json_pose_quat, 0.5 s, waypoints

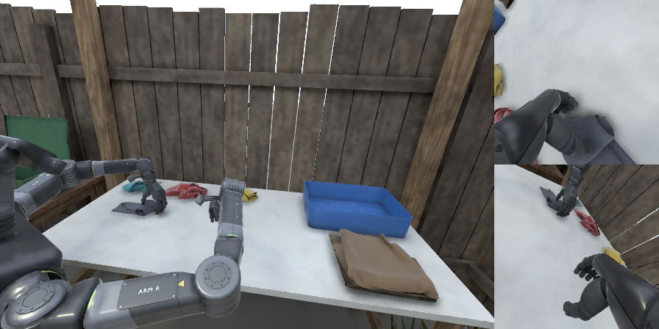R 594 -217 113, 0 0 -100, 51 86 0, 58, tips 15 10 124, 21 83 125, 4 83 125, -13 83 122, -28 86 109. L 602 212 32, -11 39 -91, -26 88 40, 73, tips 15 -3 125, 21 -91 126, 4 -91 126, -13 -91 121, -27 -93 108. Base. Camera 18 -696 641, 80 49 -35, 53 -84 4
{"right": {"position": [0.594, -0.217, 0.113], "rotation": [0.001, 0.266, 0.964, 0.000], "gripper": 0.058, "thumb": [0.015, 0.010, 0.124], "index": [0.021, 0.083, 0.125], "middle": [0.004, 0.083, 0.125], "ring": [-0.013, 0.083, 0.122], "little": [-0.028, 0.086, 0.109]}, "left": {"position": [0.602, 0.212, 0.032], "rotation": [0.029, 0.138, -0.969, -0.204], "gripper": 0.073, "thumb": [0.015, -0.003, 0.125], "index": [0.021, -0.091, 0.126], "middle": [0.004, -0.091, 0.126], "ring": [-0.013, -0.091, 0.121], "little": [-0.027, -0.093, 0.108]}, "base": [0.000, 0.000, 0.000]}

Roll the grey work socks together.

{"right": {"ring": [-0.012, 0.082, 0.122], "little": [-0.027, 0.086, 0.109]}, "left": {"position": [0.601, 0.217, 0.030], "rotation": [0.030, 0.138, -0.967, -0.211], "gripper": 0.059, "thumb": [0.015, -0.010, 0.125], "index": [0.021, -0.083, 0.126], "middle": [0.004, -0.082, 0.126], "ring": [-0.013, -0.081, 0.121], "little": [-0.027, -0.082, 0.109]}}
